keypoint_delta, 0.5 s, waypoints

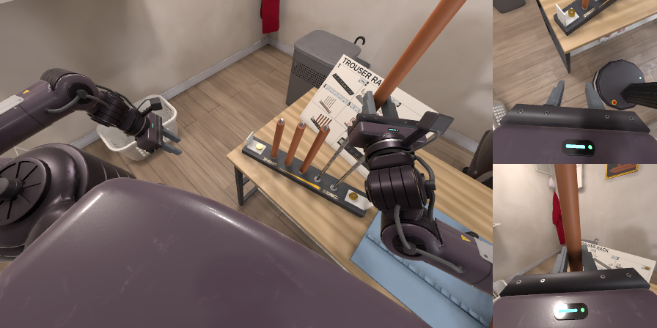R 277 279 319, 19 -1 98, 98 0 -19, 25. L -227 503 358, 49 87 12, 24 -1 -97, 41. Base. Head 31 60. Camera 693, 0 87 50, 100 0 0

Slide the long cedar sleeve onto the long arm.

R501688500523499496476499505 L500500500 B500500500 E500500
